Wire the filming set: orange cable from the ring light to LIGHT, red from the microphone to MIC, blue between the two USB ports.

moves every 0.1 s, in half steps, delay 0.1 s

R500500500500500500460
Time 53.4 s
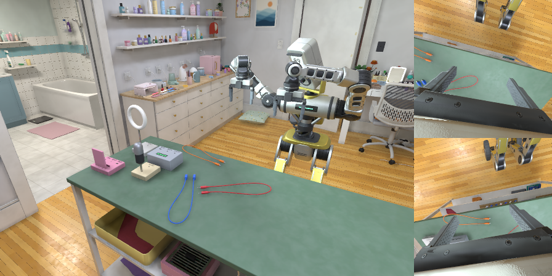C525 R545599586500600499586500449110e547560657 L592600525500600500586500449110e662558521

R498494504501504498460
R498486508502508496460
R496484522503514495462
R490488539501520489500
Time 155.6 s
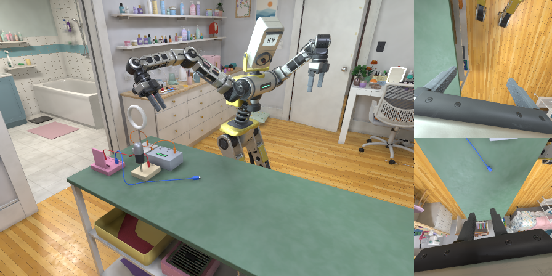C525 R451583512552581473535509593032e481531570 L631574555500600500569500573110e651533623

R519510507488468516500e555464451
R518510504489468514500e545476457
R515510501489468514500e537482465
R514512498489468514500e533486469
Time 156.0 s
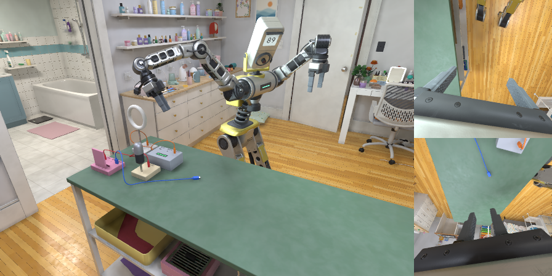C525 R455585514549584477513519597032e489526563 L631574555500600500569500573110e651533623

R514512498487468514500e532490471
R512512497487468514500e531492473
R511512496487468514500e528494474
R509512495487468514500e526494475
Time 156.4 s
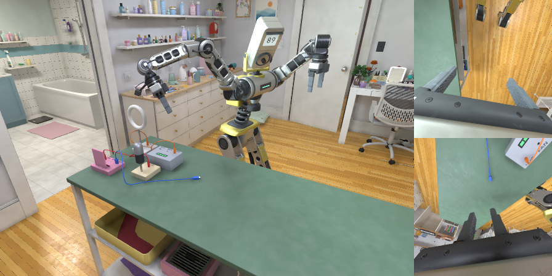C525 R458588513545587480486528595032e496523556 L631574555500600500569500573110e651533623

R510512494485468513500e525496476
R510512494483468512500e524498478
R510514494484468510500e521500479
R510514494484468510500e519500483
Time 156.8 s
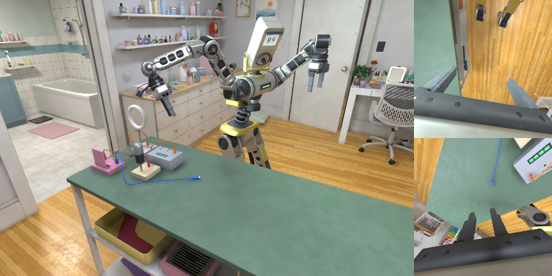C525 R460590512540589481461536585032e502522551 L631574555500600500569500573110e651533623

R510514494484470510500e519500485
R509514491484470510500e516500485
R509514491482468509500e513500486
R509516491480468508500e515504483
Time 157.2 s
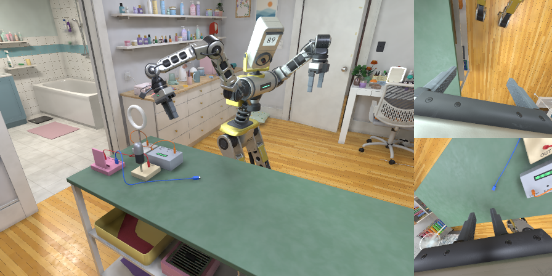C525 R462594510538590479437542565032e506523546 L631574555500600500569500573110e651533623

R508518493480470508500e515508478
R508516493480470508500e514510476
R511516492481470506500e512512475
R511518492481468506500e510514476
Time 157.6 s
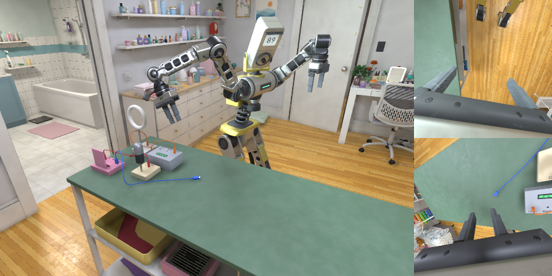C525 R464597508538589474421545542032e509525541 L631574555500600500569500573110e651533623

R508520493479468506500e508516475
R508518493479470506500e505516476
R508520493479470506500e497510488
R508520493480470504500e488504503
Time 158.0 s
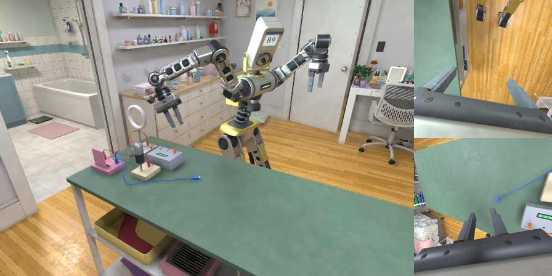C525 R466602507540587470412546515032e510528536 L631574555500600500569500573110e651533623

R508520493480470504500e481500511
R510522494479470503500e479500512
R512522494479468503500
R510522494479468503500
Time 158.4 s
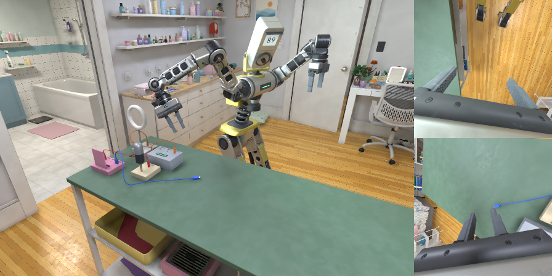C525 R468606505544583467411544490032e506528538 L631574555500600500569500573110e651533623

R510524494479470501500
R509526495479470501500
R511526496479470501500
R511528496479470501500e474516503
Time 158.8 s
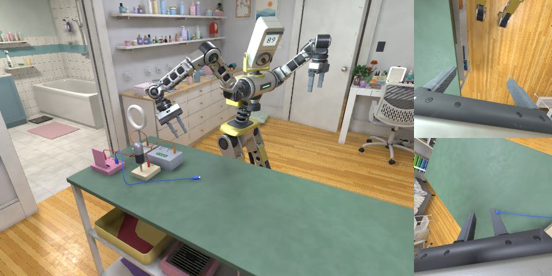C525 R470611504551579466416539463032e500529541 L631574555500600500569500573110e651533623

R511530496479470501500
R512532497481470502500
R513534500481470502500
R513534502479468501500
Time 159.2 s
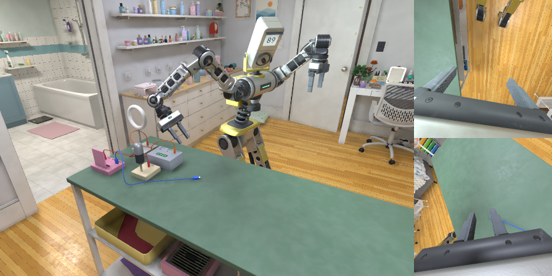C525 R473618503558574467427530439032e494533542 L631574555500600500569500573110e651533623

R513536502480468499500
R513540502482468500500
R514542503484468501500
R515544505484468501500
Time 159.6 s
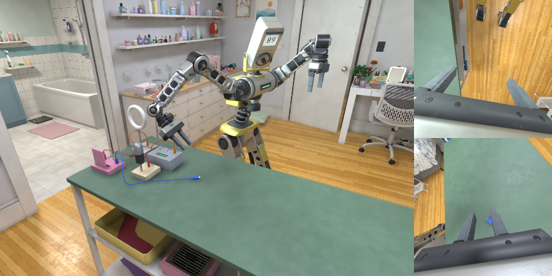C525 R476627504567569472447518417032e486541542 L631574555500600500569500573110e651533623

R515548505484468501500
R513550504486466502500
R514554507488466501500
R516558508488466501500
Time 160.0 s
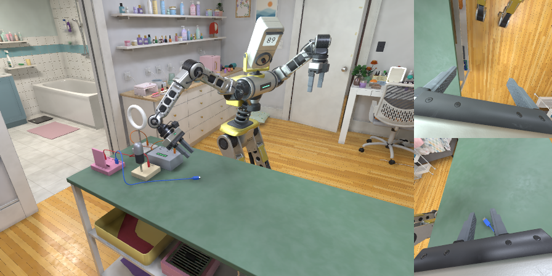C525 R479637505571567481467508406032e483547540 L631574555500600500569500573110e651533623

R514560509491464500500
R514562509494464499500
R513560506496468498500
R508554506496472498500
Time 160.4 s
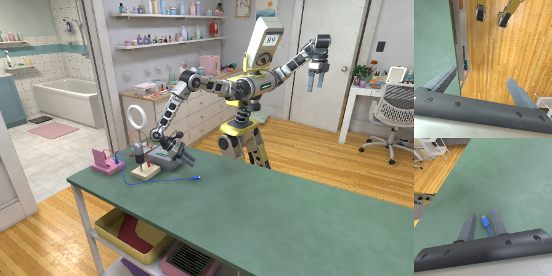C525 R482650506575566496494501400032e480559536 L631574555500600500569500573110e651533623

R505542504499478497500
R501532503502484496500
R500518500501492498500
hold
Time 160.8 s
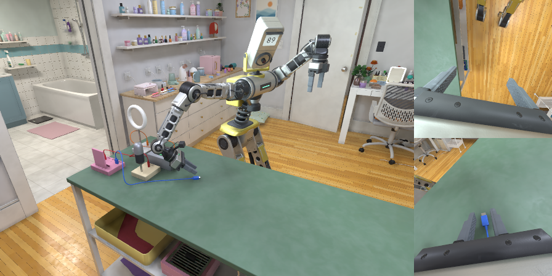C525 R483660507576564509512500401032e480570532 L631574555500600500569500573110e651533623

hold
hold
R500500500
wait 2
R502500501
hold
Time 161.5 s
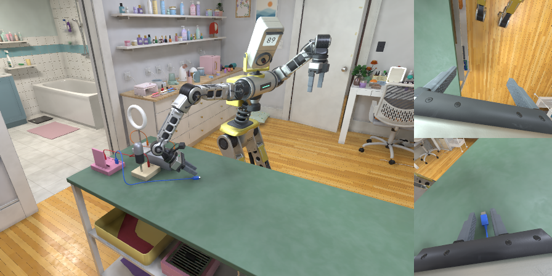C525 R484660507576564510513500401032e480571531 L631574555500600500569500573110e651533623

hold
R502514501500498500500
R503530504
R503536504
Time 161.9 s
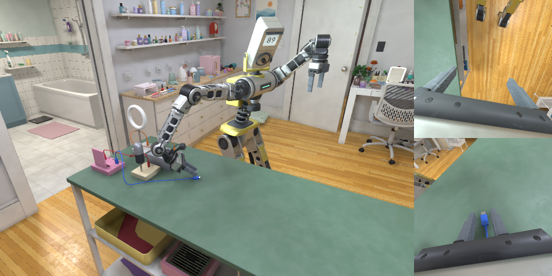C525 R484664508576564510514500401032e480573531 L631574555500600500569500573110e651533623

R501534503
R502526501
R500516500
hold
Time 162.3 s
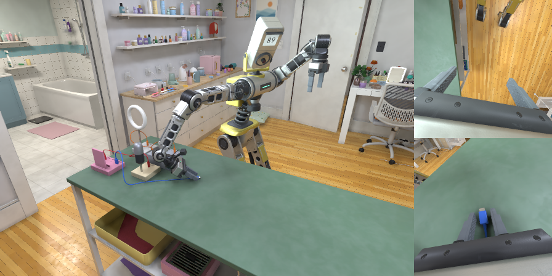C525 R484669508576564510513500401032e480578530 L631574555500600500569500573110e651533623

hold
hold
R496502498
R494504499
hold
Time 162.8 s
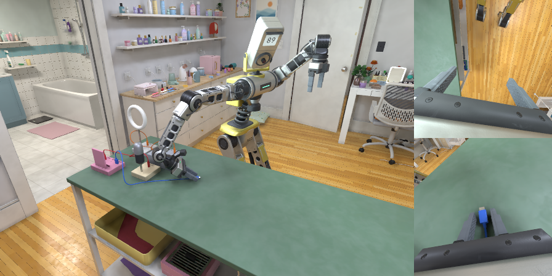C525 R484669508576564510513500401032e480579529 L631574555500600500569500573110e651533623

hold
R497504501499500502468
hold
hold
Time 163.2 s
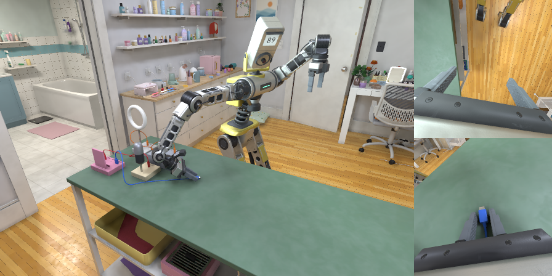C525 R484669508576564510513500401016e480579529 L631574555500600500569500573110e651533623

hold
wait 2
R497488496500498504500
R495472496501494512500
R492464494502492519500
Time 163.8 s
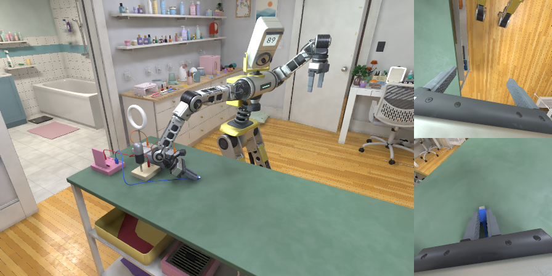C525 R483669508575565511514500401016e480578530 L631574555500600500569500573110e651533623

R486466491502490523500
R480472486501486530500
R477476484504486533500
R476480486504486533500
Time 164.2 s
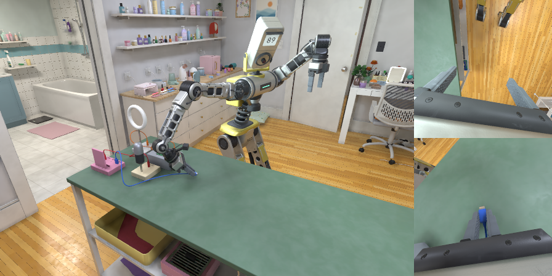C525 R480661506561577517522505402016e480566532 L631574555500600500569500573110e651533623

R475482488504484533500
R474484485503484535500
R472484484501484534500
R471484486502484532500
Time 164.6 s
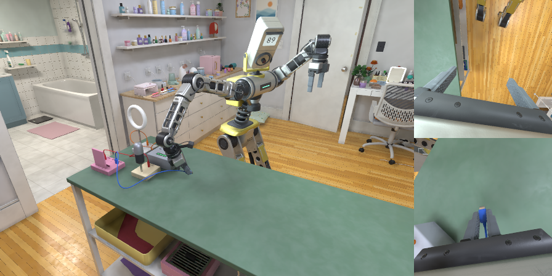C525 R475657503537589525530514406016e484558532 L631574555500600500569500573110e651533623

R470486488502484532500
R469486485502482532500
R468484484502482532500
R469484487502482532500
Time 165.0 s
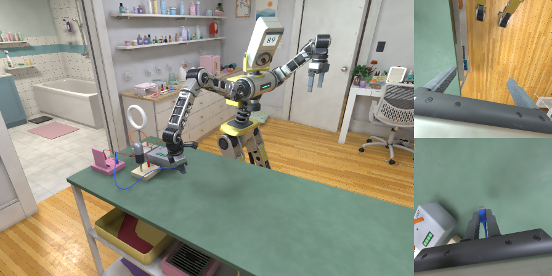C525 R468654499510595530537524410016e489553529 L631574555500600500569500573110e651533623

R466482488500480531500
R464480487500480531500e537484483
R463480489500480531500e540484482
R463478489500478531500
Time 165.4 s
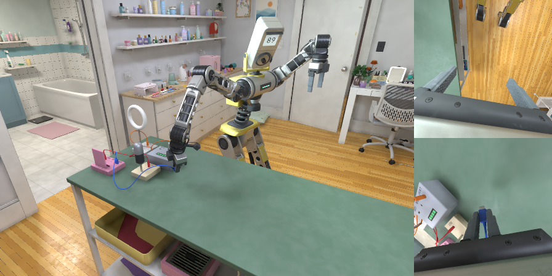C525 R459649496479593530543536418016e498548525 L631574555500600500569500573110e651533623

R461474488500478531500
R459470489499478530500
R455468492499478529500
R453464493498478528500
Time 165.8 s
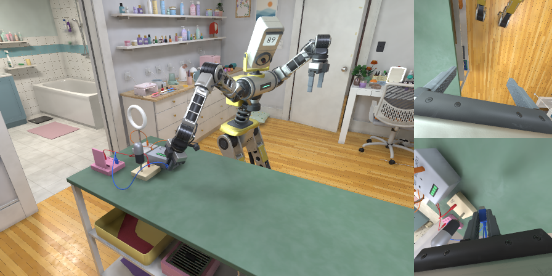C525 R451643494454585524547547425016e506545523 L631574555500600500569500573110e651533623

R453460493498476528500
R449452495496476527500
R445446498494474526500
R442438501494474526500
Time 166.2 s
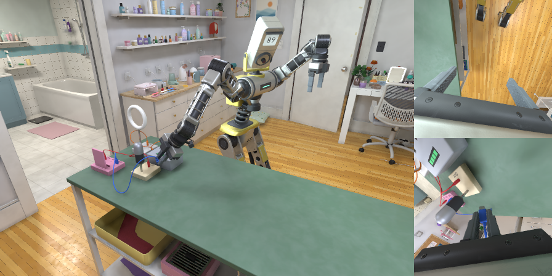C525 R441635493436575514549554432016e512543522 L631574555500600500569500573110e651533623

R438432503491474527500
R435426506490474524500
R433420510490474522500
R433416514489474519500
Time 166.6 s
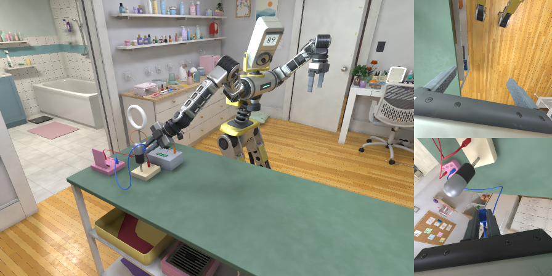C525 R427621494422562495551560439016e521541520 L631574555500600500569500573110e651533623

R438416519487474518500e526538475
R440416522486476515500e502532483
R440414528486476511500e476516495
R443420539484476506500
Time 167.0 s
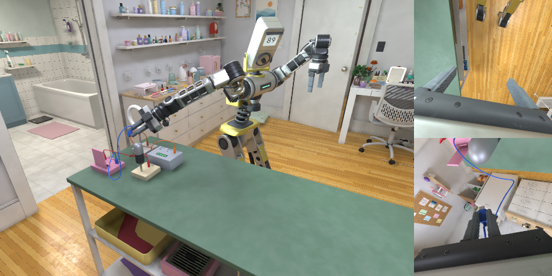C525 R411600499417549472555561444016e523547517 L631574555500600500569500573110e651533623

R450426547484478501500
R461440563485480495500
R475460579485482486500
R499498589488486479500
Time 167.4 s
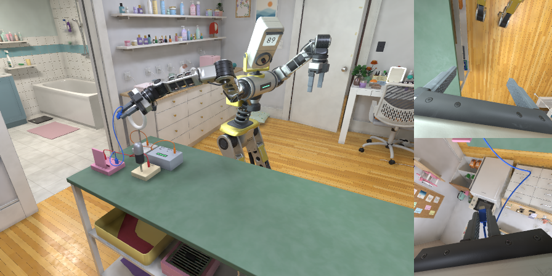C525 R402586509423545455564555446016e514544520 L631574555500600500569500573110e651533623

R522532588493490472500
R536556582496496471500
R542568574499498470500
R546576567501500471500
